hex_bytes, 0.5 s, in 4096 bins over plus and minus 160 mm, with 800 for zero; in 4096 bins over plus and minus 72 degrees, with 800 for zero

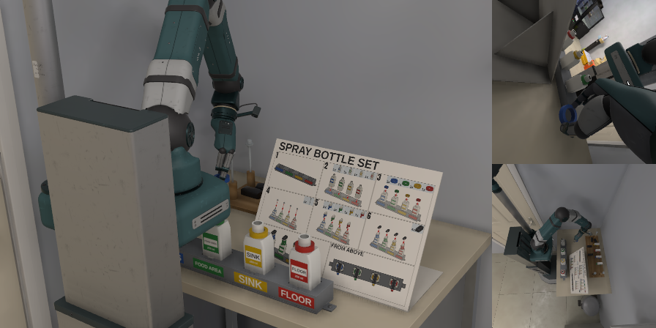R -90 727 1730, -21 98 -1, 4 0 -100, 22, tips 15 23 125, 15 74 125, 7 45 64. Base. Camera 889, -1 38 93, 100 4 0

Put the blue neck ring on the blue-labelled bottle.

44BB7E7767CB7FB6F2EE1800800800800800800800800800800800800
